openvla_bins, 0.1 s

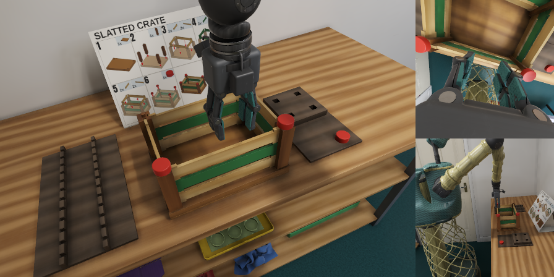R 47 -34 509, 8 70 71, 92 -32 21, 52. Base. Camera 1361, -9 -70 -71

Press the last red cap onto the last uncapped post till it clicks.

145 122 132 128 128 128 118 128 128 128
